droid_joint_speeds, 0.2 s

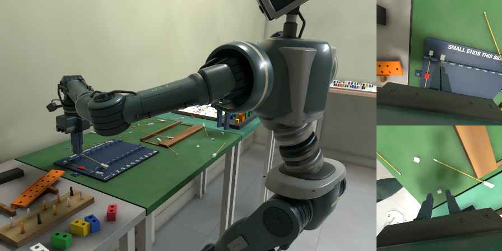R joints 108 42 -127 121 -90 62 -9, 371 -171 38, 0 0 -100, 99 -10 -1, 31. L joints 57 62 -54 83 74 -94 30, 483 437 51, 0 0 -100, 25 -97 0, 1. Torso joints 348. Base. Camera -419 870 446, 66 -69 -30, -71 -70 4

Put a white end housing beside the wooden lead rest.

[-0.14, 0.01, 0.00, -0.04, -0.13, -0.03, 0.02, 0.84, 0.00, 0.00, 0.00, 0.00, 0.00, 0.00, 0.00, 1.00, 0.001, 0.000, 0.000, 0.00]
